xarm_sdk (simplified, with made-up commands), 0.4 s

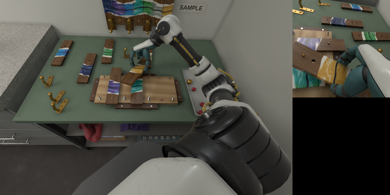R 457 -328 78, -24 31 -92, 89 46 -8, 49, tips 15 14 125, 24 78 126, 6 78 125, -10 42 56, -22 41 51. Base. Head -39 54. Camera 84 -51 528, 40 -36 -84, -62 -78 5
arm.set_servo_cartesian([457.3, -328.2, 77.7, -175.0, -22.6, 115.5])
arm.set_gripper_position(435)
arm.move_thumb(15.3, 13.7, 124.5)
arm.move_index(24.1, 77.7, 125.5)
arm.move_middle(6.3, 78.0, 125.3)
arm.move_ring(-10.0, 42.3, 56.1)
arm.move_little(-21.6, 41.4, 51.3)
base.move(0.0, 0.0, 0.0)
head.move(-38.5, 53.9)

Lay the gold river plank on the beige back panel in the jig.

arm.set_servo_cartesian([436.1, -301.3, 80.6, -181.5, -17.3, 145.0])
arm.set_gripper_position(307)
arm.move_thumb(16.7, 32.0, 122.2)
arm.move_index(22.9, 68.3, 124.3)
arm.move_middle(6.5, 69.8, 122.8)
arm.move_ring(-10.1, 42.5, 55.8)
arm.move_little(-21.0, 40.5, 52.0)
